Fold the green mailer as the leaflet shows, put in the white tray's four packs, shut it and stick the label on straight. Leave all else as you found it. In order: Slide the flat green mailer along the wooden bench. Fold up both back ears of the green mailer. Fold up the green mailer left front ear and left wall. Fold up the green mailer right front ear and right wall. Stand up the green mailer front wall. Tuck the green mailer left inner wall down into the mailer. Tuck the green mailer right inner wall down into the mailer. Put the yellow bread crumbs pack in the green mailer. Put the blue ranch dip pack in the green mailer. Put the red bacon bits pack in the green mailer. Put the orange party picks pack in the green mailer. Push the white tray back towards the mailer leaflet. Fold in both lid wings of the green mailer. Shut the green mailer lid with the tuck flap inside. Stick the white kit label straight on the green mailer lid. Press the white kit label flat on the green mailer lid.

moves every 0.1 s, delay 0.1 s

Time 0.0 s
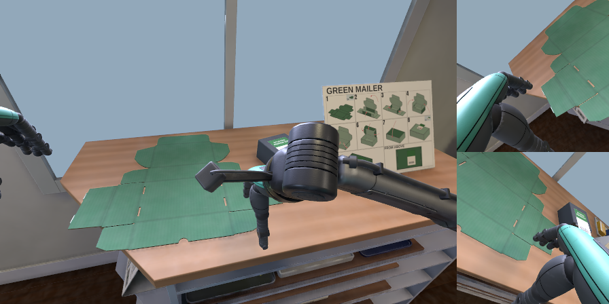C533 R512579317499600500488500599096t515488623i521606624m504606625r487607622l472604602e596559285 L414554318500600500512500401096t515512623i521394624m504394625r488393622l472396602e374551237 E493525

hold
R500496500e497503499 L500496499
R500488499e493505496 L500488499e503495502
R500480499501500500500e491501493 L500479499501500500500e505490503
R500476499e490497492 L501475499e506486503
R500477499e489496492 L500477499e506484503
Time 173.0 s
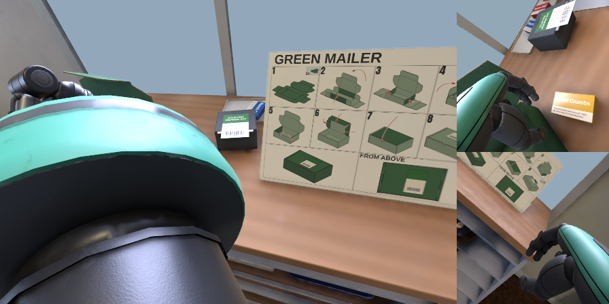C542 R601580221505594534512466593031t515524625i524570625m506570625r490540566l479539560e554527112 L428577359496599509424503435056t515488625i524417626m506417626r490460566l479461560e409576272 E562538

L508504495498512500500
L507504495498512500500
L507504494499513500500
L508504494499513500500
L507504495498512501500
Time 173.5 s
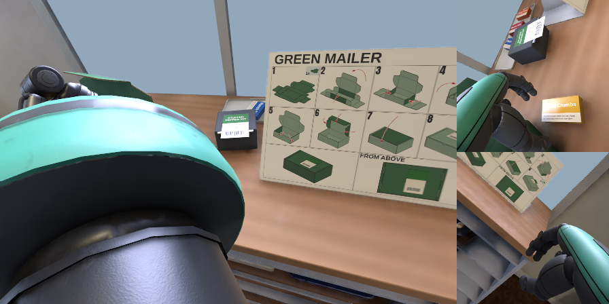C542 R601580221505594534512466593031t515524625i524570625m506570625r490540566l479539560e554527112 L433580356497600508411501454068t515495625i524412626m506412626r490460566l479461560e409576274 E562538

L506505496498512501500
L506508497499512500500
L505510499500511500500
L504512501500511500500
L504513502500511500500
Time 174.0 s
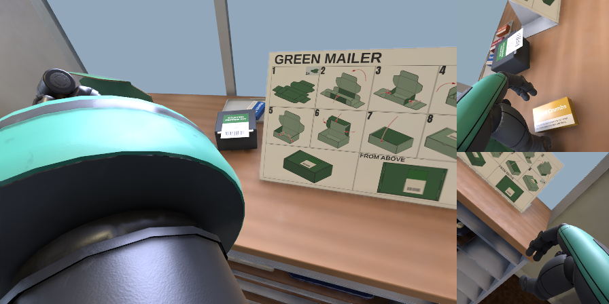C542 R601580221505594534512466593031t515524625i524570625m506570625r490540566l479539560e554527112 L436584355498600507404500473068t515495625i524412626m506412626r490460566l479461560e409576276 E562538

L503513502500511500500
L503514502500511499500
L503514503500511499500
L503511502500509500500e496494503
L501506501500505500500e495493500
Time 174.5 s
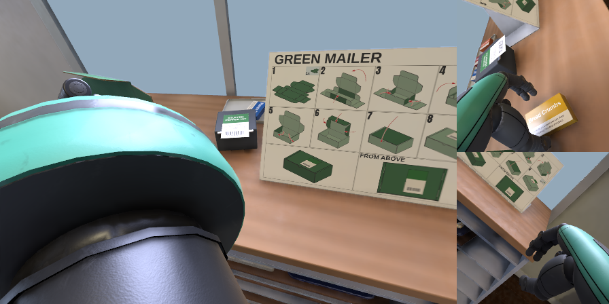C542 R601580221505594534512466593031t515524625i524570625m506570625r490540566l479539560e554527112 L438592356500600507400500495068t515495625i524412626m506412626r490460566l479461560e409575279 E562538

L500502500
hold
hold
L500507500
L500515500
L500518500500499500500
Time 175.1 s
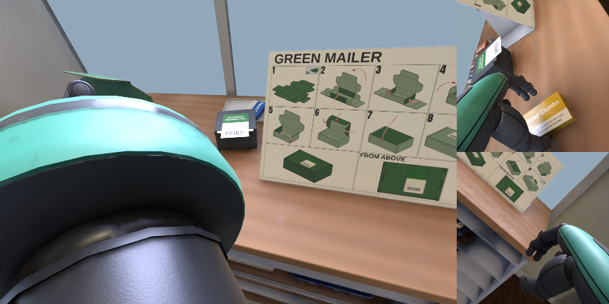C542 R601580221505594534512466593031t515524625i524570625m506570625r490540566l479539560e554527112 L438595356500600507400500496068t515495625i524412626m506412626r490460566l479461560e409575278 E562538

L500517500
L500510500
hold
L500500500
hold
Lt500499500i500501500m500503500
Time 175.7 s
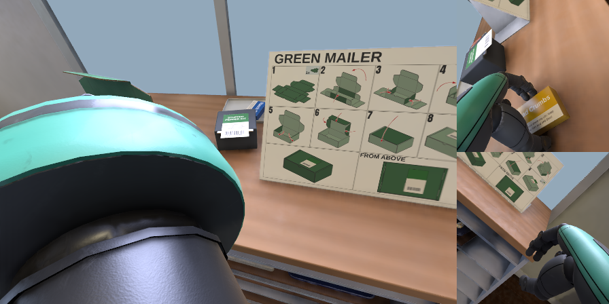C542 R601580221505594534512466593031t515524625i524570625m506570625r490540566l479539560e554527112 L438601356500600507400500495068t515495625i524412626m506412626r490460566l479461560e410577276 E562538

Lt500496500i500503500m500505500
Lm500505500
Li500503500m500505500
Lt500497500i500504500m500505500
Lt500497500m500506500
Lt500497500i500504500m500506500
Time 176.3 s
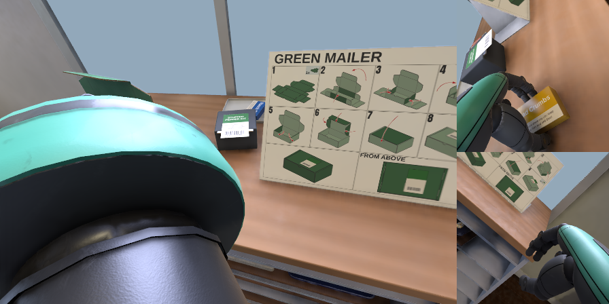C542 R601580221505594534512466593031t515524625i524570625m506570625r490540566l479539560e554527112 L438601356500600507400500495057t515490625i524417626m506420626r490460566l479461560e410577276 E562538

Lt500497500i500505500m500506500
Lt500496500i500505500m500506500
Lt500501500i500506500m500501500
Li500506500m500500499
Li500506500
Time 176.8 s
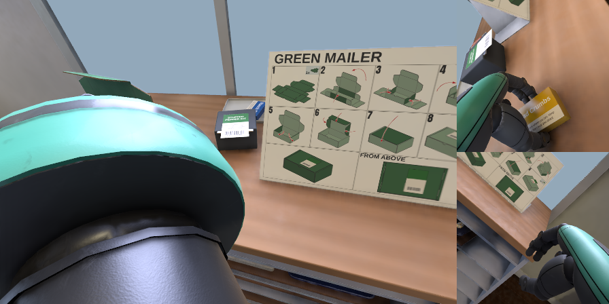C542 R601580221505594534512466593031t515524625i524570625m506570625r490540566l479539560e554527112 L438600356500600507400500495050t515489625i524424626m506425626r490460566l479461560e410577276 E562538

Lt500497499i500502499m500503499
Lt501490499i499503499m500505499r500500499l500499499
Lt501484499i499505499m500507499r500500497l501500497
Lt501484499i499507499m500507498l501500497
Lt501484499i499509499m500509498r500500497l501500497
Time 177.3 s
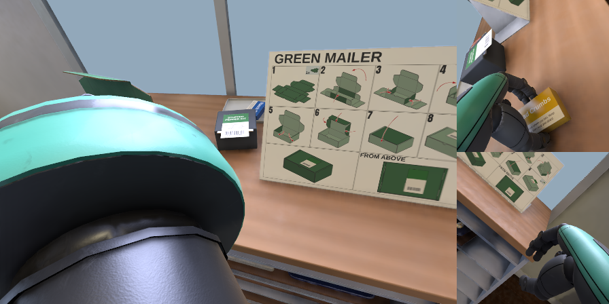C542 R601580221505594534512466593031t515524625i524570625m506570625r490540566l479539560e554527112 L438601356500600507400500495047t515488624i524426625m506426625r490460564l479461558e410577276 E562538

Lt500485498r500500497l501500497
hold
Lr500500497l500500498
hold
Lt501484498r500499497l500499498
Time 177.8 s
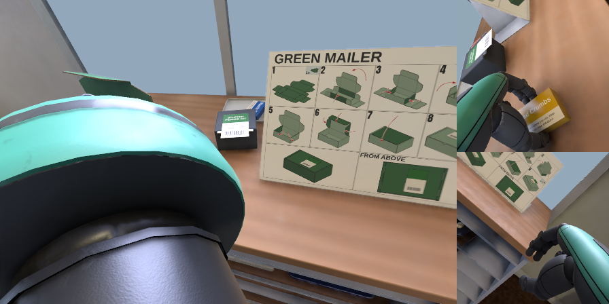C542 R601580221505594534512466593031t515524625i524570625m506570625r490540566l479539560e554527112 L438601356500600507400500495046t515488624i524427626m506427625r490460559l479461554e410577276 E562538

hold
L500497500
L500486499r500499498l500499499
L500473498500499500500
L499466497500494500500
L498465497500488499500r499499499l500499499
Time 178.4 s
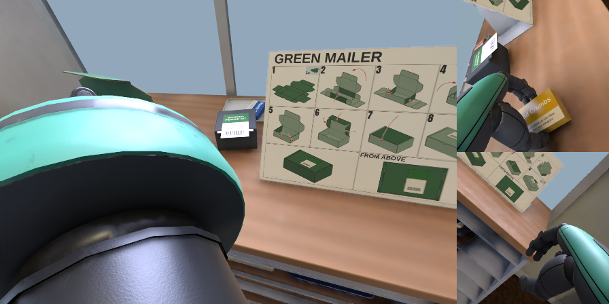C542 R601580221505594534512466593031t515524625i524570625m506570625r490540566l479539560e554527112 L438593355500600507400501494046t515488624i524427626m506427625r490458556l479459551e408575277 E562538

L495467498500484497500
L492470499501483497500
L486475504500483498500
L478481510500483499500
L469489517500484500500
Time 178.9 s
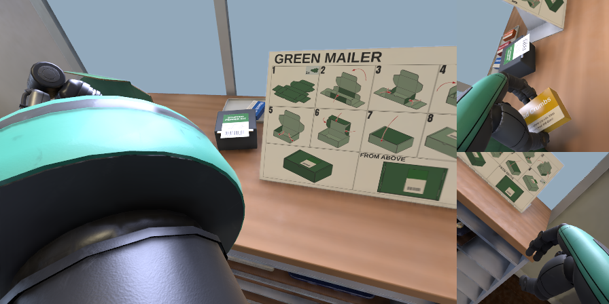C542 R600580221505594534512466593031t515524625i524570625m506570625r490540566l479539560e554527112 L432576356502600508407504464046t515488624i524427626m506427625r490458556l478458551e407572277 E562538

L462495521499484501500
L459498524499484501500
L457500525500485501500
L456501525500485502500
L456500526500485502500
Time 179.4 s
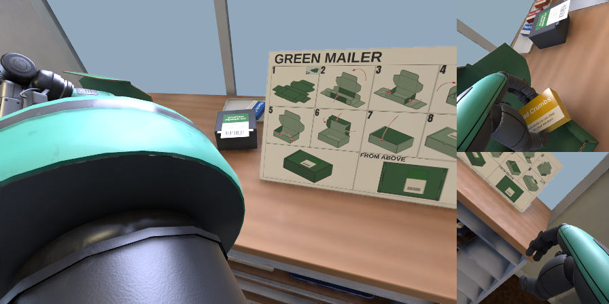C542 R601580221505594534512466593031t515524625i524570625m506570625r490540566l479539560e554527112 L411575368499600507421503438046t515488624i524427626m506427625r490458556l478458551e404566282 E562538

L456500526500485502500
L456501525500484502500e500491522
L458503524499484502500e503494522
L463509522499486502500e504496522
L476523515500491502500e507508514
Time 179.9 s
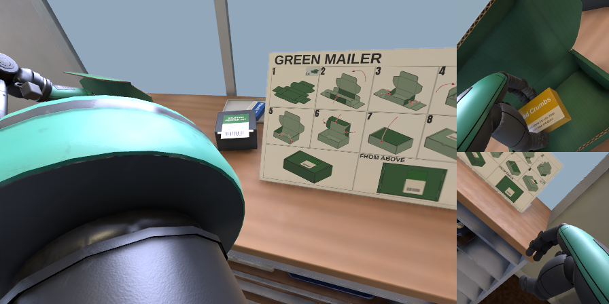C542 R601581221505594534512466593031t515524625i524570625m506570625r490540566l479539560e555527112 L388576382495600504443500418046t515488624i524427626m506427625r490458556l478458551e404561294 E562538

L489537507
L496545502
L498545501
L500534500
L501520500
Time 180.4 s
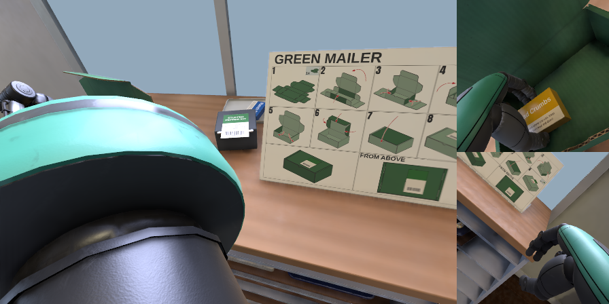C542 R601580221505594534512466593031t515524625i524570625m506570625r490540566l479539560e554527112 L383597385494600503447500415046t515488624i524427626m506427625r490458556l478458551e408570294 E562538

L501509500
hold
hold
hold
Lt501488499i500505499m500506498
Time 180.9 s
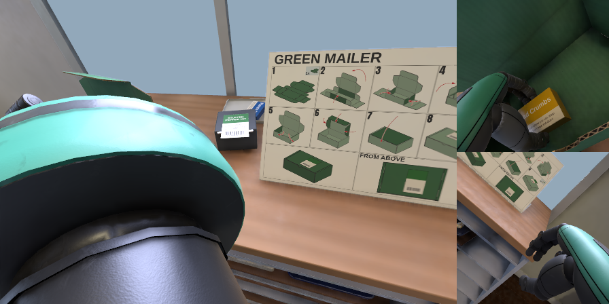C542 R601580221505594534512466593031t515524625i524570625m506570625r490540566l479539560e554527112 L383600385494600504447500415048t515489624i524427626m506427626r490458556l478458551e409571293 E562538

Lt500496500i500502500m500502500
Lt500501500i500499500m500499500
Lt500501500i500499500m500499500
Lt500501500i500498500m500498500
Lt500502500i500498500m500498500
Lt500505500i500493500m500493500r500501502l500501501
Lt500509500i500486500m500487500r500503503
L500499500t500505500r500501506l500501504
Lt500501500r500501504l501501503
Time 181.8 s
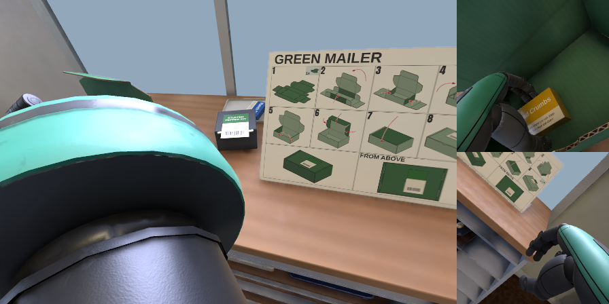C542 R601580221505594534512466593031t515524625i524570625m506570625r490540566l479539560e554527112 L383600385494600504447500415070t515498625i524413626m507414626r490460559l478460552e409571293 E562538

L500498500t500497500i500499500l501501506
L500494500r500499504
L500486500l500500504
L500469499r500499503
L502455498r500500502
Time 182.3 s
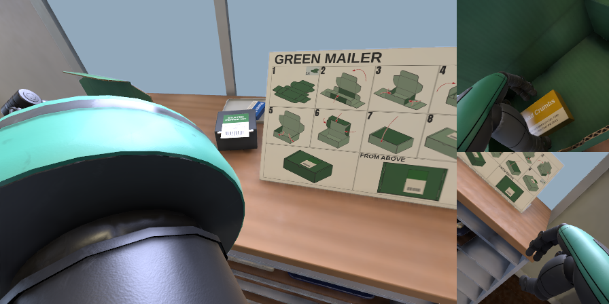C542 R601580221505594534512466593031t515524625i524570625m506570625r490540566l479539560e554527112 L383593385494600504447500415069t515495625i524412626m507412626r490459565l478460559e407568294 E562538

L511457494501502499500r500501501
L522469488502505499500
L533483480503508499500
L543492475503509499500
L547495473504510499500
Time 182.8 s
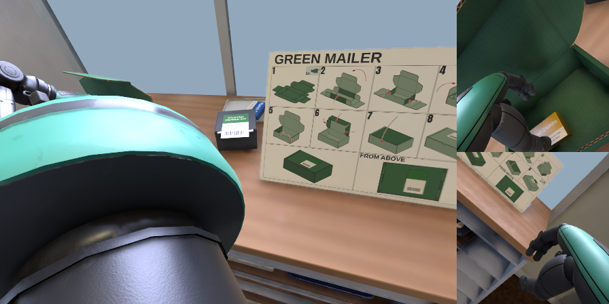C542 R601580221505594534512466593031t515524625i524570625m506570625r490540566l479539560e554527112 L397578377495599509439504421069t515495625i524412626m507412626r490460566l478460559e407570287 E562538

L548496473504510499500
L548497473503510498500
L548497474503511498500
L547496474504511498500
L548496474504510498500
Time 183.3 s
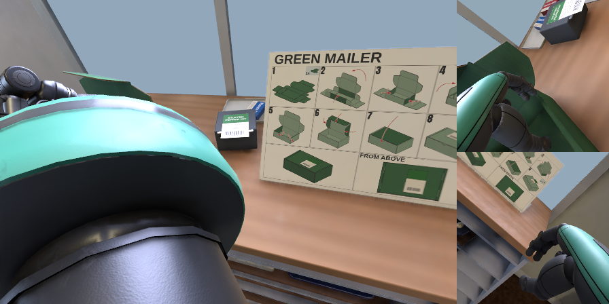C542 R601580221505594534512466593031t515524625i524570625m506570625r490540566l479539560e554527112 L423575363499598518425511435069t515495625i524412626m507412626r490460566l478460559e413581276 E562538

L548497477503510498500
L547497482503511498500
L546498490503512498500
L546499500503513499500
L545499511503514500500
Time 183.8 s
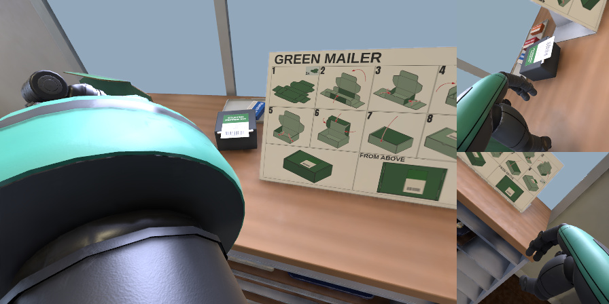C542 R601580221505594534512466593031t515524625i524570625m506570625r490540566l479539560e554527112 L446574355505597523414516451069t515495625i524412626m507412626r490460566l478460559e417586273 E562538

L543500520502515501500
L542500528502515501500
L542501533502515501500
L541501535502515501500
L540501537503516501500
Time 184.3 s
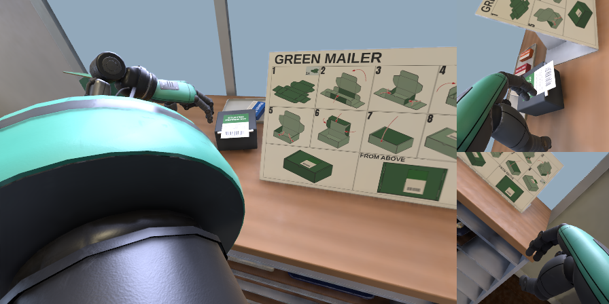C542 R601580221505594534512466593031t515524625i524570625m506570625r490540566l479539560e554527112 L472574370509597525403514480069t515495625i524412626m507412626r490460566l478460559e418582296 E562538

L538501539504517502500
L537501539504518502500
L535502541504519502500
L534502542504519502500
L534503543504519502500
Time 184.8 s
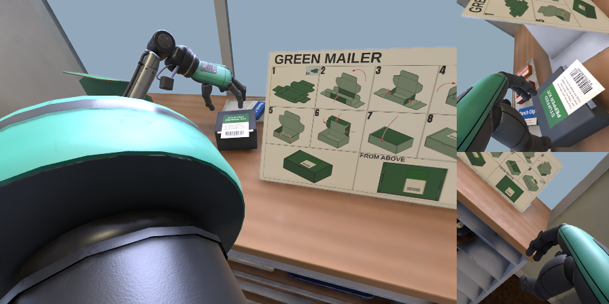C542 R601580221505594534512466593031t515524625i524570625m506570625r490540566l479539560e554527112 L490575389513596526401510511069t515495625i524412626m507412626r490460566l478460559e423572317 E562538

L534504542505518502500
L532510540505518502500
L529517536504517501500e525453531
L521520528504512501500e520450524
L514521521503508501500
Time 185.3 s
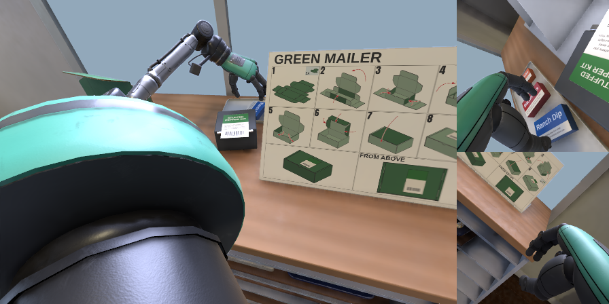C542 R601580221505594534512466593031t515524625i524570625m506570625r490540566l479539560e554527112 L508582411517595528410503544069t515495625i524412626m507412626r490460566l478460559e438544340 E562538

L511523518502507501500e528449515
L508516515503505500500e527463511
L505507509e514486505
L501501503501500500500e503498502
Le500500500
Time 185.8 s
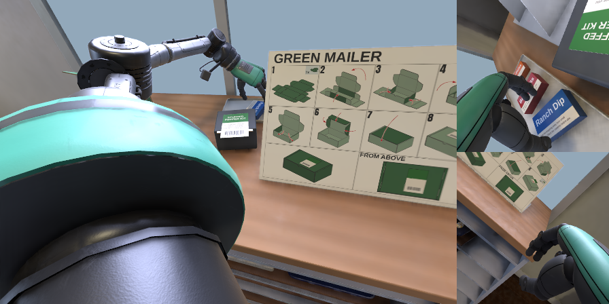C542 R600580221504594534512466593031t515524625i524570625m506570625r490540566l479539560e554527112 L512589416517594530414500550069t515495625i524412626m507412626r490460566l478460559e447529344 E562538

hold
hold
L500501500
L499506501500499500500
L498510502500497500500
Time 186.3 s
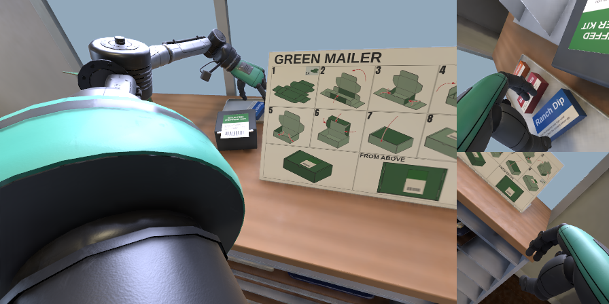C542 R601580221504594534512466593031t515524625i524570625m506570625r490540566l479539560e554527112 L511590417517594530413500550069t515495625i524412626m507412626r490460566l478460559e448530345 E562538

L498513502500497500500
L498516501
L499518501500499500500
L500517500
L500509500
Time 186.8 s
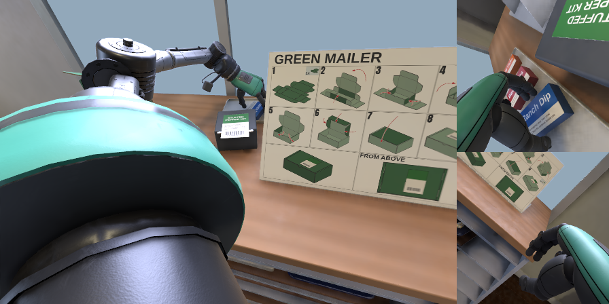C542 R601580221505594534512466593031t515524625i524570625m506570625r490540566l479539560e554527112 L510599417516594530412500547069t515495625i524412626m507412626r490460566l478460559e449531345 E562538

L500502500
hold
hold
Lt500496500i500502500m500505500
hold
Lt500496500m500505500
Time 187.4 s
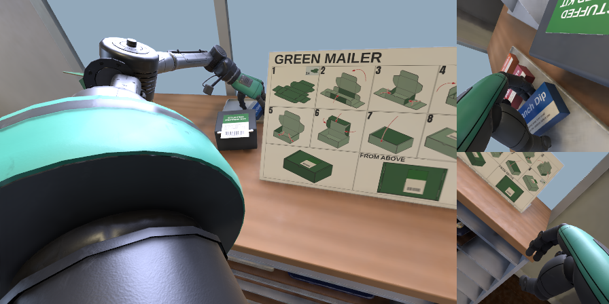C542 R601580221505594534512466593031t515524625i524570625m506570625r490540566l479539560e554527112 L511599417516594530412500547063t515493625i524413626m506415626r490460566l478460559e449531345 E562538

Lt500496500i500502500m500505500
Lt500496500m500505500
Lt500496500i500502500m500505500
Lt500496500i500503500m500506500
Lt500501500m500501500
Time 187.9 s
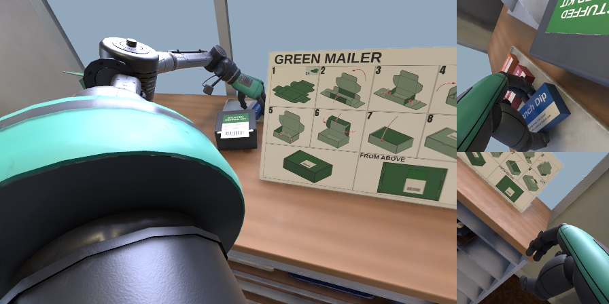C542 R601580221505594534512466593031t515524625i524570625m506570625r490540566l479539560e554527112 L511599417516594530412500547054t515488625i524416626m506422626r490460566l478460559e449531345 E562538

Li500503500
Li500503499
Li500504500
Li500505500
Li500505500
Li500506500
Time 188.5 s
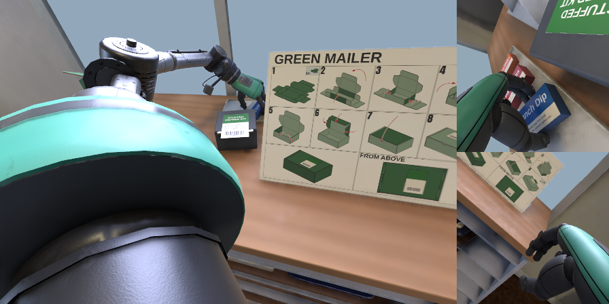C542 R601580221505594534512466593031t515524625i524570625m506570625r490540566l479539560e554527112 L511599417516594530412500547053t515490625i524422626m506422626r490460566l478460559e449531345 E562538

Lt500496499i500502499m500503499
Lt500489499i499503499m500505498r500500498l501500498
Lt501484498i499505499m500507498r500500497
Lt501485499i499507499r500500497l501500497
Lt501485499i499509499m500508499r500500497
Lr500500497l501500498
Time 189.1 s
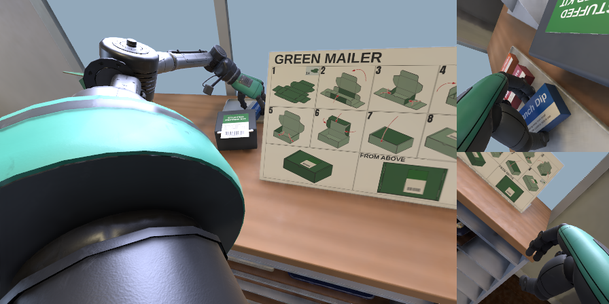C542 R601580221505594534512466593031t515524625i524570625m506570625r490540566l479539560e554527112 L511600417516594530412500547048t515487624i524424625m507423625r490460563l479460557e449531345 E562538

Lr500500497l500500498
Lt501485498r500500497l500500498
hold
Lr500499497l500499498
hold
L500491499
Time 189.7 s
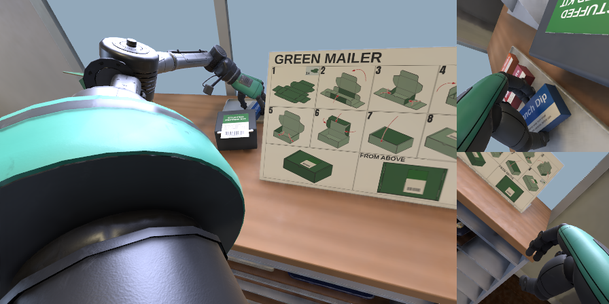C542 R601580221505594534512466593031t515524625i524570625m506570625r490540566l479539560e554527112 L511599417516594530412500547048t515487624i524425625m507424625r490460558l479460553e449531345 E562538

L499475499r500499499l500499498
L497462496500500499500
L493455492499498498500
L489457485498497497500m499507498r500498499e475538488
L483464478498496497500
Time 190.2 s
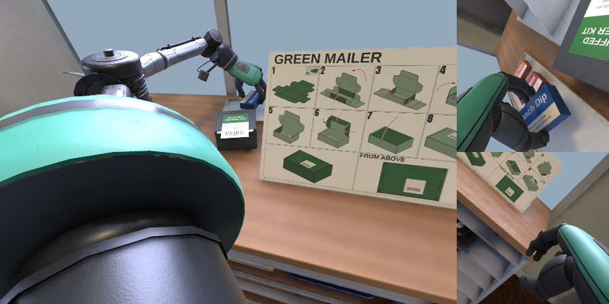C542 R601580221504594534512466593031t515524625i524570625m506570625r490540566l479539560e554527112 L509583415518594530411503545048t515487624i524425625m507424625r490458556l478459551e440541341 E562538

L475475472499494498500
L472485464499493499500
L468493458499493500500
L466497456500494500500e476536464
L466499455499494500500e475528461
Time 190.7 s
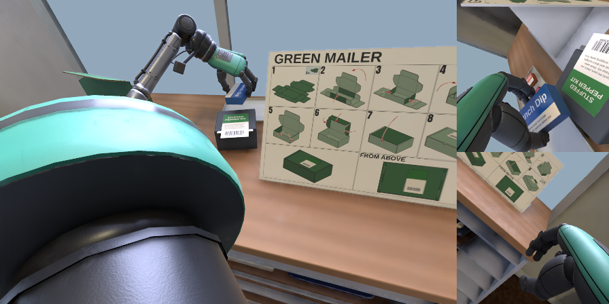C542 R601580221504594534512466593031t515524625i524570625m506570625r490540566l479539560e554527112 L495573396519593530407507535048t515487624i523425625m506425625r490457556l478458551e427565326 E562538

L466499456499494500500e478524460
L464500457499495500500e482523460
L463500459498496500500e486520461
L461500461498497500500t499485498i500507499e489517462
L459500463499498501500e484507460
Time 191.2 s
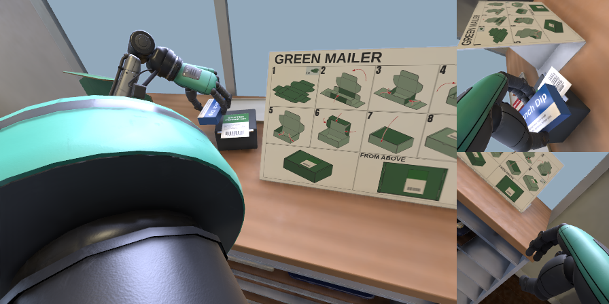C542 R601580221504594534512466593031t515524625i524570625m506570625r490540566l479539560e554527112 L476573374517593532404509526048t515487624i523425625m506424625r490457556l478458551e418578304 E562538

L458500464e476494455
L457499465499499501500e477489454
L456499470499499501500e481488457
L456500477499499501500e484486463
L456500487500501502500e489487476
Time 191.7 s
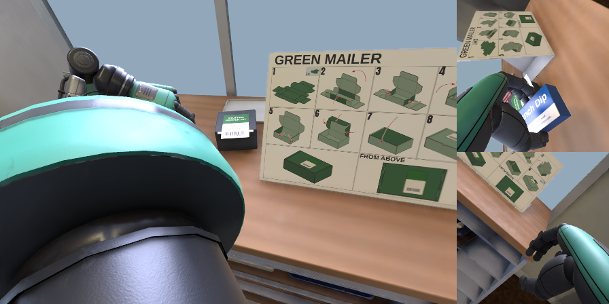C542 R601581221505594534512466593031t515524625i524570625m506570625r490540566l479539560e555527112 L455573358515593532403508522048t514487624i524425625m506424625r490457556l478458551e410575285 E562538

L455500497500505502500
L454501507500508502500
L453502517500509503500t502485498
L453502524500509503500
L453501527501509503500
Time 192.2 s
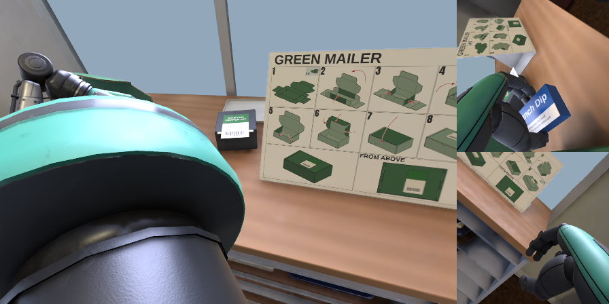C542 R601580221505594534512466593031t515524625i524570625m506570625r490540566l479539560e554527112 L428574360515594531405505532048t515487624i524425625m506424625r490457556l478458551e405567286 E562538

L453501528501509503500e494471530
L453501529501509503500e493460529
L464500523501507502500e495463524
L484499511501504502500e498480511
L497499503
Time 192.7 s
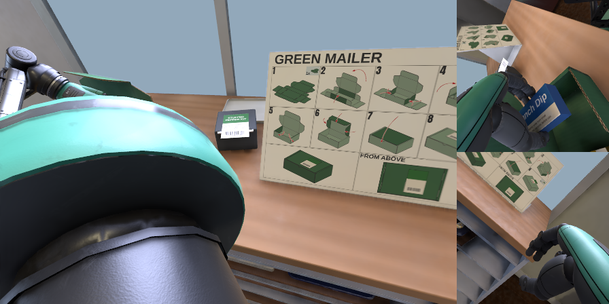C542 R601580221505594534512466593031t515524625i524570625m506570625r490540566l479539560e554527112 L406575373517594530411501545048t515487624i524424625m506424625r490457556l478458551e403552298 E562538

hold
hold
L499520499500499500500
L497542499500498500500
L498549500
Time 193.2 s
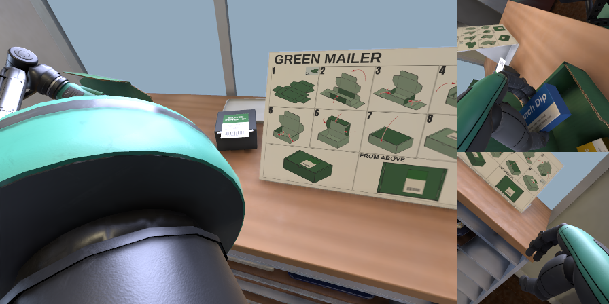C542 R601580221505594534512466593031t515524625i524570625m506570625r490540566l479539560e554527112 L405582373515594530411500545048t515487624i524424625m506424625r490457556l478458551e403555297 E562538

L500544500
L500532500
L500519499
L500508499
L500501500
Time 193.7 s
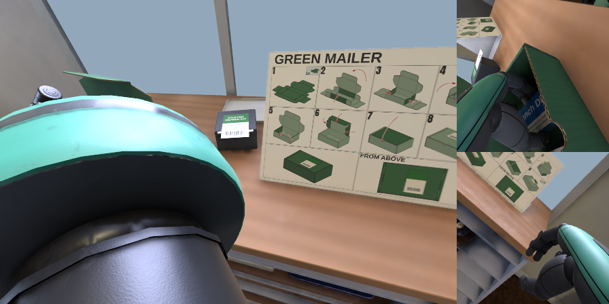C542 R601580221505594534512466593031t515524625i524570625m506570625r490540566l479539560e554527112 L405599373515594531410500544048t515487624i524424625m506424625r490457556l478458551e405561295 E562538

hold
Lt500485498
Lt500489499i499506499m500506499
Lt500496500i500502500m500502500
Lt500501500i500499500m500499500
Lt500501500i500499500m500499500
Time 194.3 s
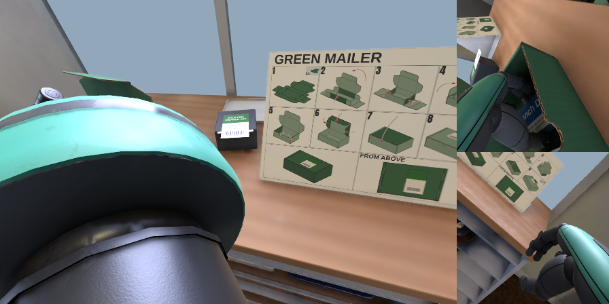C542 R601580221505594534512466593031t515524625i524570625m506570625r490540566l479539560e554527112 L405600373515594531410500544050t515489624i524424626m506423626r490457556l478458551e405561296 E562538

Lt500501500i500498500m500498500
Lt500502500i500498500m500498500
Lt500505500i500493500m500493500r500501501l500501501
Lt500508500i500489500m500489500r500501502
Lt500505500m500488500r500502506l500501504
